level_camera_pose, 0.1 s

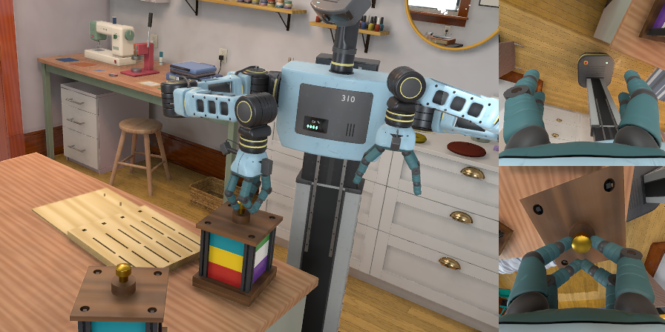R 38 505 1054, 0 100 1, 67 -1 74, 19, tips 18 -18 130, 19 17 131, -19 4 126, -19 -5 127. L 347 435 1089, 0 100 0, -96 0 29, 112, tips 19 66 131, 19 -66 131, -19 -66 131, -19 66 131. Base. Camera 712, 3 36 93, 100 -8 0
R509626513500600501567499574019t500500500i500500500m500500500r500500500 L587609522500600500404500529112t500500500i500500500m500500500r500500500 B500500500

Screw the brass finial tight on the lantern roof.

R509626513501600500570499571004t500529485i501457468m500471477r500530477
